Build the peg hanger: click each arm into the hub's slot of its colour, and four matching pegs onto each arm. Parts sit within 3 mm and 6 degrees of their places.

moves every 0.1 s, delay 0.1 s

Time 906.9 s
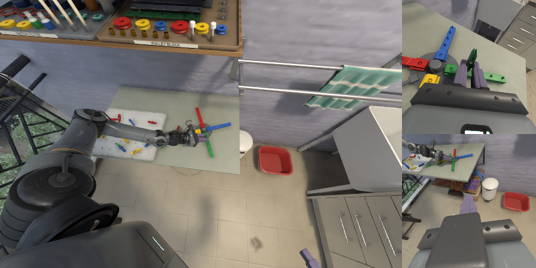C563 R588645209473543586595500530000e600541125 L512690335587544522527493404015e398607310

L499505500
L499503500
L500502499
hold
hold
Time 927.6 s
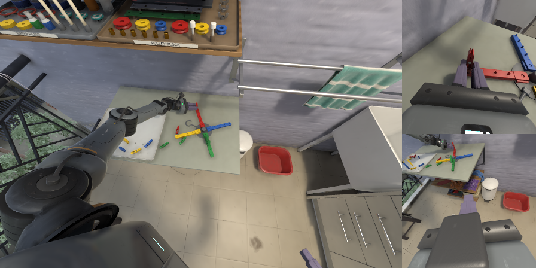C563 R588645209473543586595500530000e600541125 L494692398586544526525507404015e425612316

L499513500
L499515499500500500500
L498517497
L498517497
L498516497
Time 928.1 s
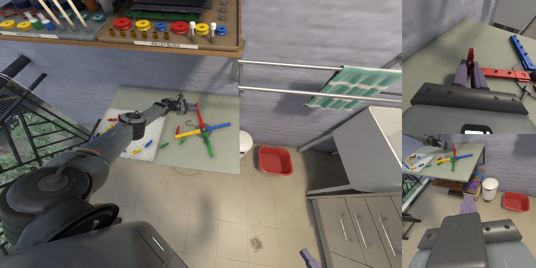C563 R588645210473543586595500530000e600542125 L494693399588540525524507403015e434617313

L499509497
L499503497
L499501497
hold
hold
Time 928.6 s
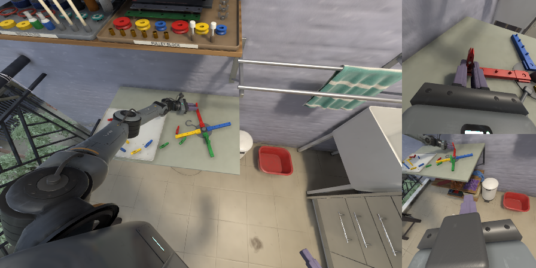C563 R588645209473543586595500530000e600541125 L494693399586543526526507404015e427614315

hold
L500501499500500501513
hold
hold
L500501499500501501500
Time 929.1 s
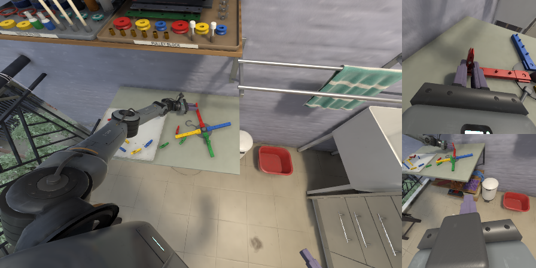C563 R588645209473543586595500530000e600541125 L494693398586544526526507404027e426614315

hold
hold
hold
L496498499
L490495498
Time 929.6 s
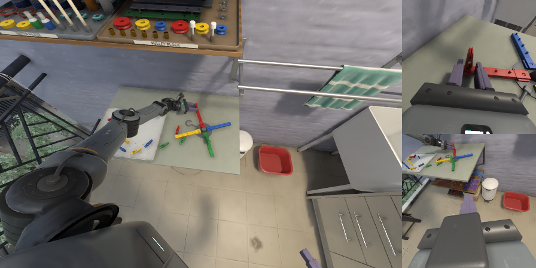C563 R588645209473543586595500530000e600541125 L494693398586544526525507404028e425613316

L480489496500500501500
L471484493500500504500
L454482491500500511500
L439484490500500517500
L429487489499500521500
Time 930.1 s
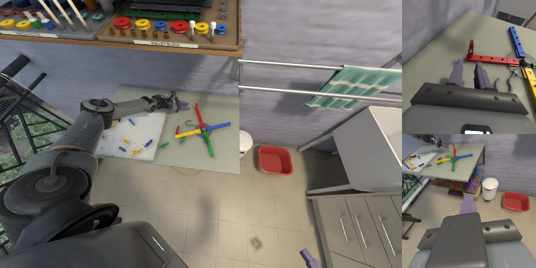C563 R588645209472543586595500530000e600541125 L469684394576560527524512404028e401595317

L425491487498501524500
L423494487498501526500
L422496488497501527500
L421498488497502528500
L420498488496503528500
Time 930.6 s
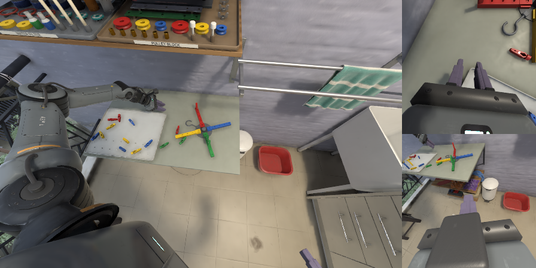C563 R588645209472543586595500530000e600541125 L426682386538590523514518403028e383576311

L420499488495503527500
L419500489495502527500
L419501489495503528500
L420502489494503528500
L420504490493503528500
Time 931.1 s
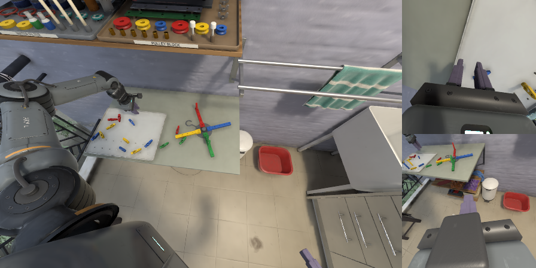C563 R588645209473543586595500530000e600541125 L386682380495599514502514401028e379573309

L421506490493502527500
L428509490493502524500e517509512
L438511492494502520500
L455511497496501515500
L470513498497501510500
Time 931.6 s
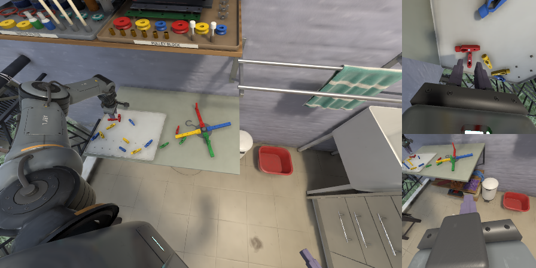C563 R588645209473543586595500530000e600541125 L349688375456590503496501400028e387580314

L484511500499501505500
L493507500
L498504501
hold
hold
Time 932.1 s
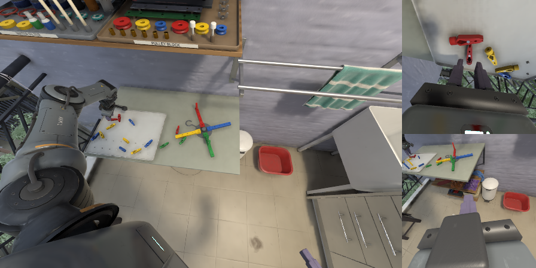C563 R588645209473543586595500530000e600541125 L346691375453588503495500400028e391584315

hold
hold
L497505500
L495511501
L494514501
L494514501
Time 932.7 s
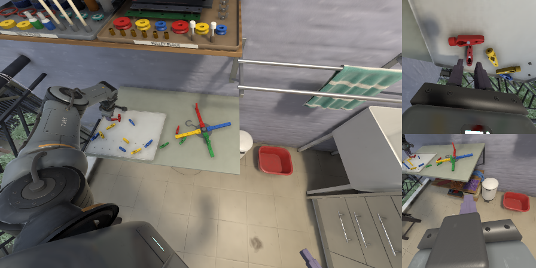C563 R588645209473543586595500530000e600541125 L344694375453588502495500400028e394588316

L496510501
L498505500
L498502500
hold
hold
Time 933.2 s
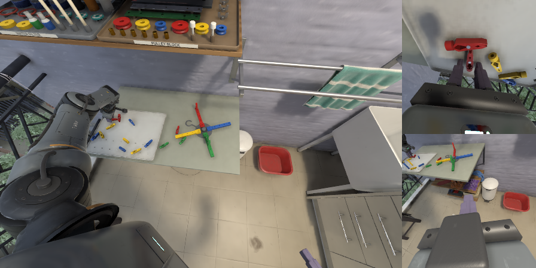C563 R588645209473543586595500530000e600541125 L342697375453588503495500400028e396592316

hold
L500500501500500500472
hold
L501500500
hold
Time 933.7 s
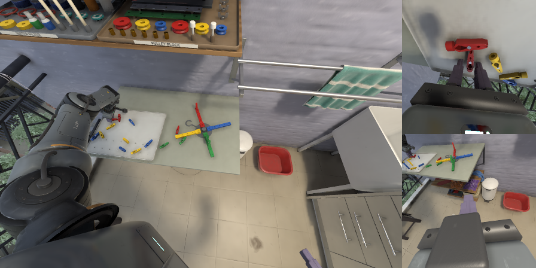C563 R588645209473543586595500530000e600541125 L343698375453588503495500400028e397593316

hold
hold
hold
hold
L500496500
L500489500
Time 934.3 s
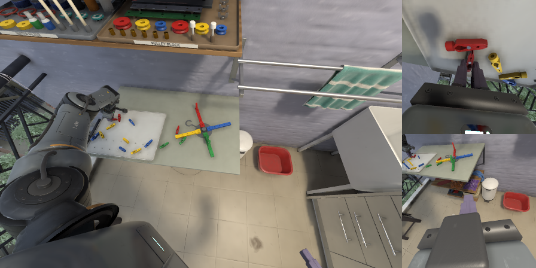C563 R588645209473543586595500530000e600541125 L343696375453588503495500400015e396592316

L508480501501499498500
L522473503502499494500
L541473505503498488500
L559478506505498482500
L570483507506498479500
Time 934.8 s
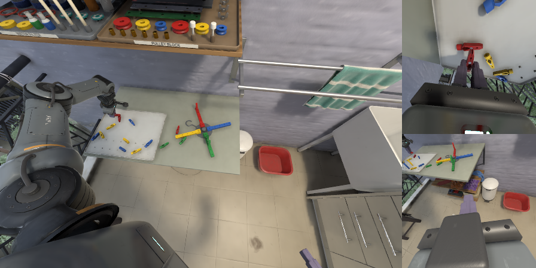C563 R588645209473543586595500530000e600541125 L364683378472596508498508400015e383576312

L575487507506497478500
L577491508506497478500
L577493508505497477500
L577495507504497476500
L577496507504497476500
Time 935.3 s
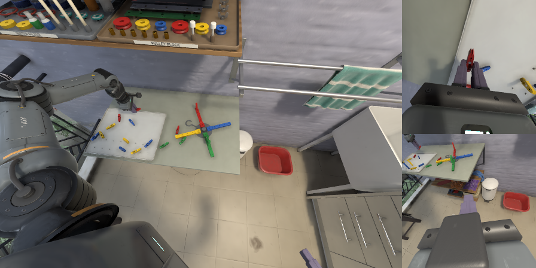C563 R588645209473543586595500530000e600541125 L401679382509598517508516402015e378572308

L577497508504497477500
L577499507503497476500
L578499507503497476500
L577501506503498476500
L577502506502498476500e520512514
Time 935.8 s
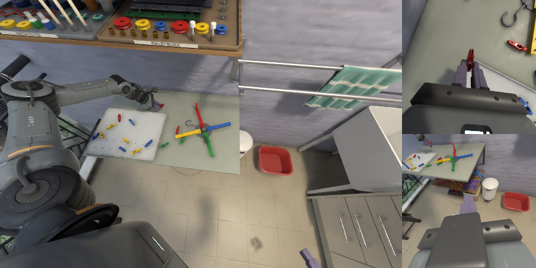C563 R588645209473543586595500530000e600541125 L447677386552582525521516404015e383576311

L576503507501498476500e525518515
L576504507501499476500
L574509505501499476500
L569512505501499478500
L560517504500500481500
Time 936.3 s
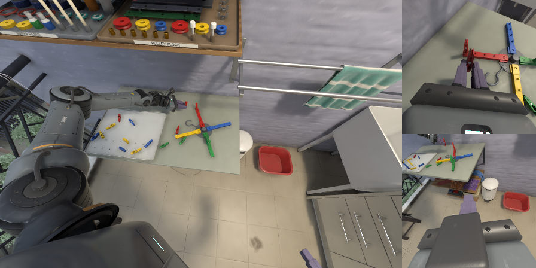C563 R588645209473543586595500530000e600541125 L483680390578556527528507404015e400591319

L544520502500500486500
L524522500500499492500
L509519499500500496500
L502513499
L501507500
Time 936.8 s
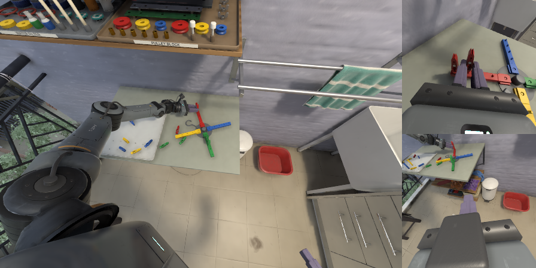C563 R588645209473543586595500530000e600541125 L496689391586544526528503404015e414606318

hold
L500501499
hold
hold
hold
L500501499501501501500
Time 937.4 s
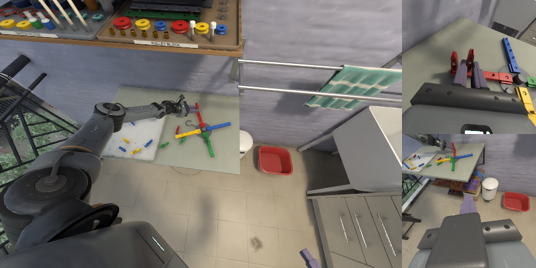C563 R588645209473543586595500530000e600541125 L496689391586544526528503404015e414606317

L500503498502503501500
L500504499
L500505500
L500504500
L500504500
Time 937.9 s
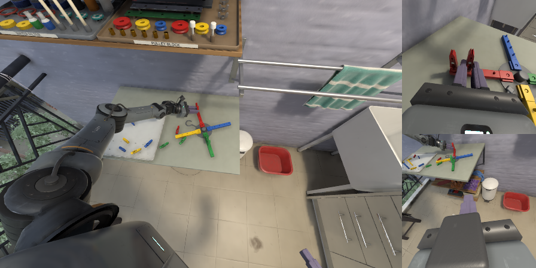C563 R588645209473543586595500530000e600541125 L496691390586544525525505403015e416608317

hold
hold
hold
hold
L499506500
L499513499
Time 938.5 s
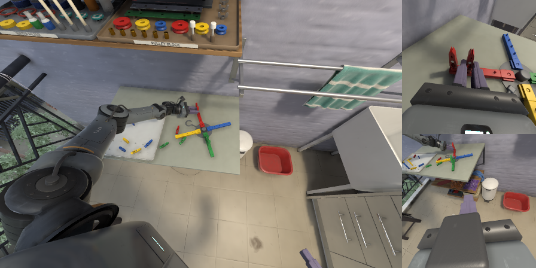C563 R588645209473543586595500530000e600541125 L496692390586544525525505403015e417609317

L498515498500500501500
L498517498
L497518498
L497516498
L498510498
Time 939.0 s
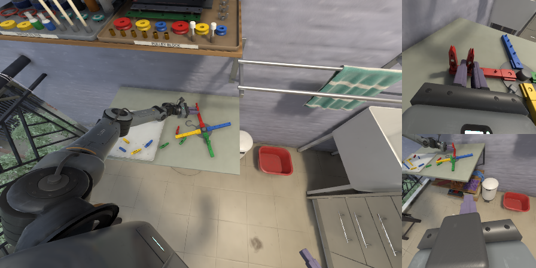C563 R588645209473543586595500530000e600542125 L496693390588540525525506403015e419612315

L499504498
L499502498
hold
hold
hold
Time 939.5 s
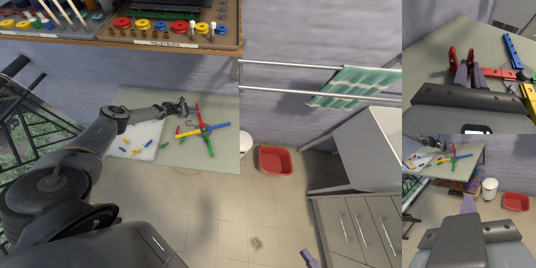C563 R588645209473543586595500530000e600541125 L496693390586543526526506404015e417609316

L499502499500500501513
hold
hold
hold
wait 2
L499499500
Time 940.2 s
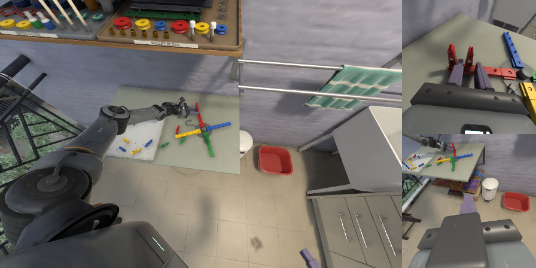C563 R588645209473543586595500530000e600541125 L496693390586544525526506403028e417609316

L493496498
L485492496498499500500
L472485495491494500500
L460480493481487499500
L450481493471479498500
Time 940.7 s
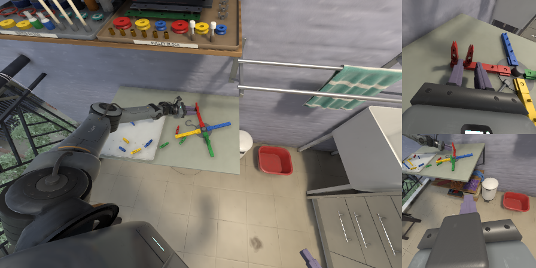C563 R588645209473543586595500530000e600541125 L484687388583548528535492407028e403600316

L446486493464472497500
L446491493462468496500
L448493494462466495500
L449495495464464494500
L449496495466463494500
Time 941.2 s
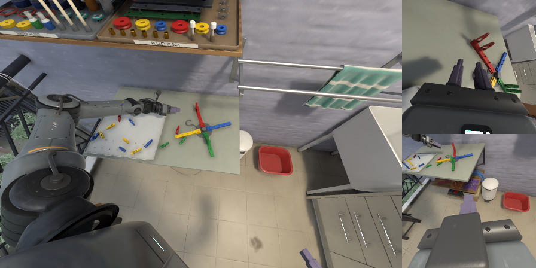C563 R588645209472543586595500530000e600541125 L455682384568564536573439469028e382584309

L450497495468462493500
L450497495470460492500
L450498495472458491500
L451499496473457491500
L451500496475456491500
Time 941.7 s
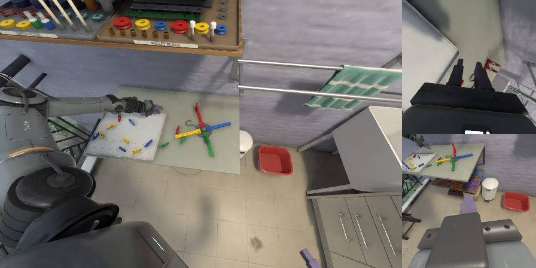C563 R588645209473543586595500530000e600541125 L427680381549577542550436558028e373572303

L451499496478455490500
L450500495480454490500
L451501496482453490500
L452502497485453489500e493492492
L451502497488452489500e494495493
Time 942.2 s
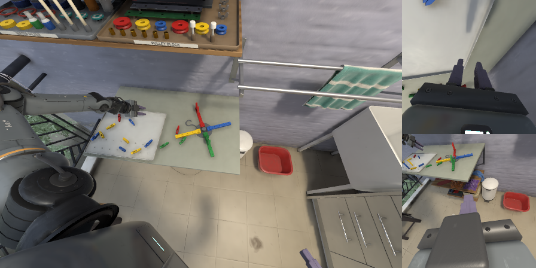C563 R588644209473543586595500530000e600541125 L400680379526585545470463588028e369564298

L451503496490451489500e495496494
L451504496492451488500
L451506497494451488500
L451507498496451489500
L456508499499454489500
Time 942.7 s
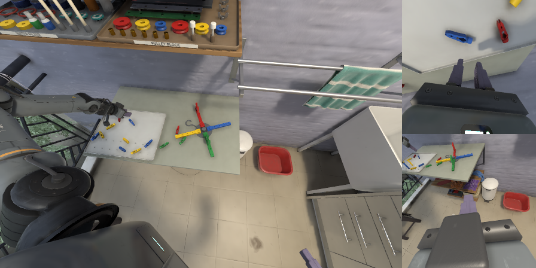C563 R588645209473543586595500530000e600541125 L375683377504589546408485537028e368563296

L461510500501460490500
L469513501501469493500
L479514502501478495500
L488511502501487497500
L495507502501495499500
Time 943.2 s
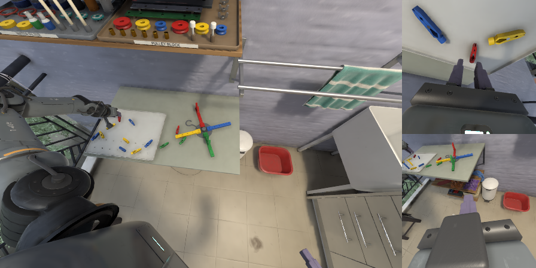C563 R588645209473543586595500530000e600541125 L358689378489589545403499477028e370569299

L498504501
hold
hold
hold
L500500500500499500500
hold
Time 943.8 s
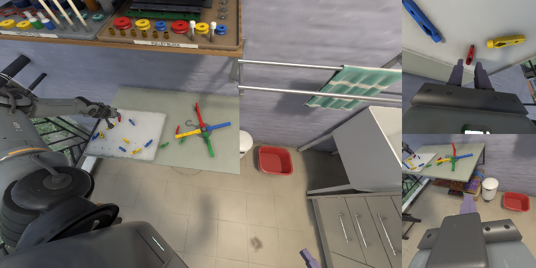C563 R588645209473543586595500530000e600541125 L357690378488588545403500475028e370569299

hold
L500505503
L498511506
L498515507
L498515507
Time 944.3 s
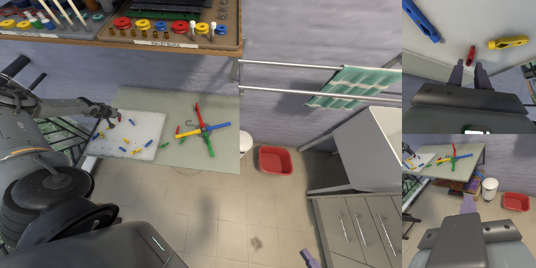C563 R588645209473543586595500530000e600541125 L357694380488588545403500475028e372574302

L498510505
L499505503
hold
hold
L500500500
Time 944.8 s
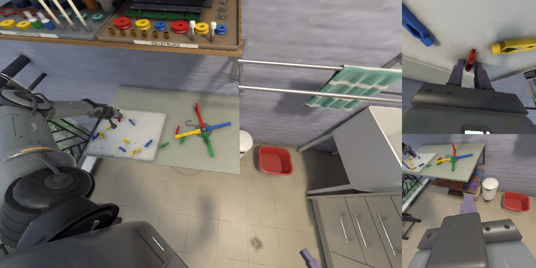C563 R588645209473543586595500530000e600541125 L356697382488588545403500474028e374577303

hold
L500500500500500500472
hold
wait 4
L500499500
L500491500
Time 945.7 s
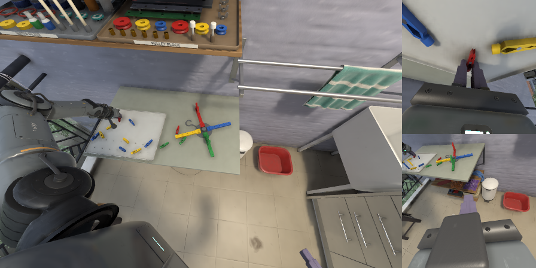C563 R588645209473543586595500530000e600541125 L356697382488588545403500474015e374577303

L503482500500503501500
L517474501499517504500
L535471501497531507500
L548475501498541509500
L554481501500547510500
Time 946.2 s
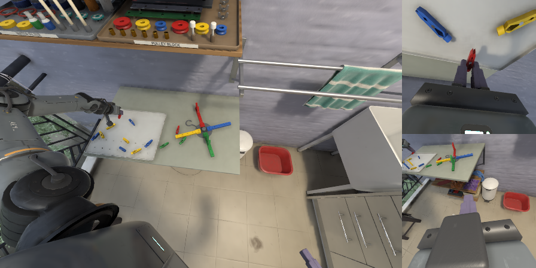C563 R588645209473543586595500530000e600541125 L373683382501589546404488525015e369567298

L555487501502548511500
L555490501505548511500
L555492500507549511500
L555493499509549511500
L555494500512548510500
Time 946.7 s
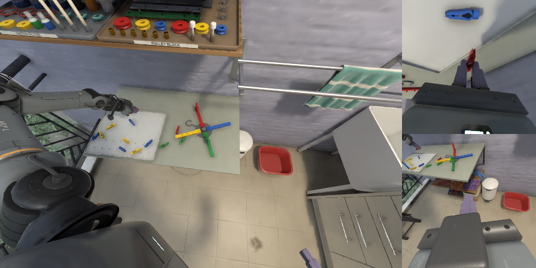C563 R588645209473543586595500530000e600541125 L400679382523586545457467584015e369565299

L555495501514547510500
L555497500516546510500
L555497500519545510500
L555497500521545509500
L554498500523544509500
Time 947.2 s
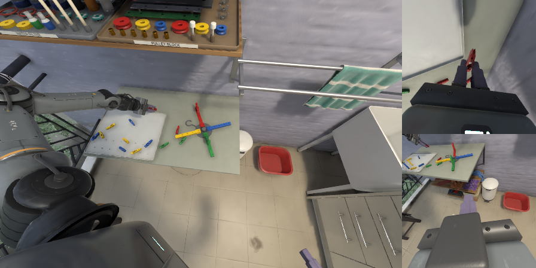C563 R588645209473543586595500530000e600541125 L430677382546578542539440570015e373571303

L554499500525543508500
L554500499527542508500
L554500499530540507500e517518514
L554501500532539506500e520518514
L554501501533537506500
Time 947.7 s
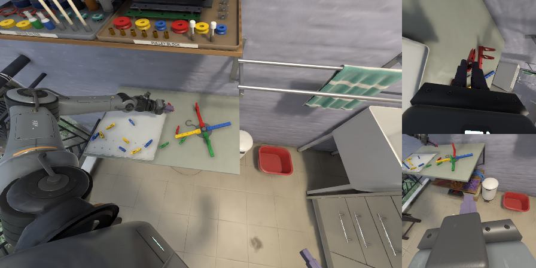C563 R588645209473543586595500530000e600541125 L461676382567565536573434485015e381581309

L553505499534535506500
L554506499536534505500
L552508499537533504500
L548511499536529502500
L542514499532524501500
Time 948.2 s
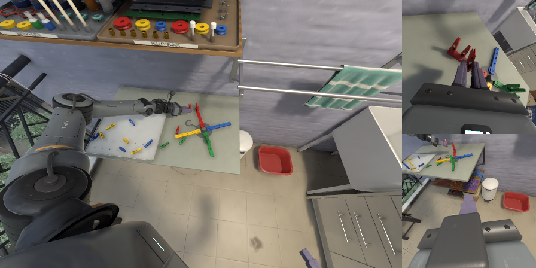C563 R588645209473543586595500530000e600541125 L489681382582550528543477413015e398594316

L529518499523516501500
L517519500514509501500
L506516499506504500500
L501510500502501500500
hold
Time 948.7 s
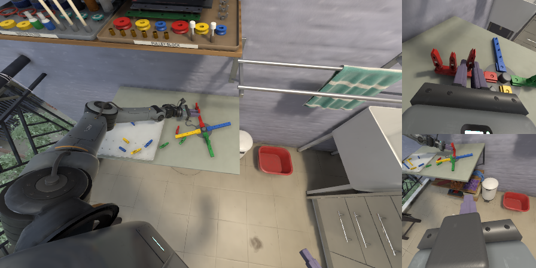C563 R588645209473543586595500530000e600541125 L498689381586544524527500404015e409604317

hold
L500500500
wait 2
L501501501499499500500
L501503502498499499500
L501504501
L500505500500500500500
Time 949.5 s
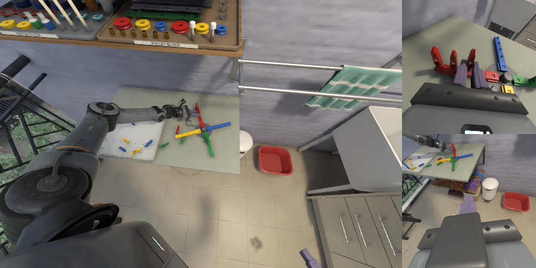C563 R588645209473543586595500530000e600541125 L499690382587544525528498404015e410605316

L499505500
L499505500
hold
hold
hold
